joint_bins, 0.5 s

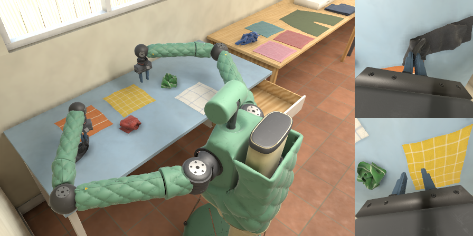R joints 108 42 -97 92 -77 94 -120, 838 -219 964, 0 -1 -100, 18 98 -1, 38. L joints 98 58 -90 105 92 -95 18, 769 348 888, 4 4 -100, 48 87 5, 7. Torso joints 460. Base. Camera -353 895 2031, 48 -58 -66, -78 -63 -1

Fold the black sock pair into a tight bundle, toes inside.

128 128 128 128 128 128 128 89 122 136 135 108 169 138 133 15 127 128 128 128
